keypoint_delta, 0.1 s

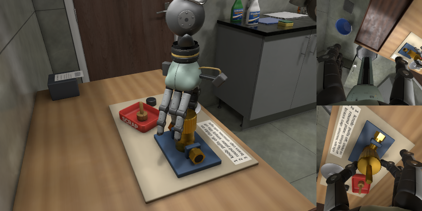R 53 307 480, 1 100 0, -56 0 -83, 48, tips 0 -34 144, 23 79 145, 0 32 146, -23 78 146. L 237 36 95, 0 100 0, -69 0 73, 126, tips 0 76 145, 23 -74 147, 0 -74 147, -23 -74 147. Camera 428, -2 50 87, 100 5 0

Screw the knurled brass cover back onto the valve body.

R500500501510500470491500530t500503500i500499500m500494500 L500500500500500500500500500
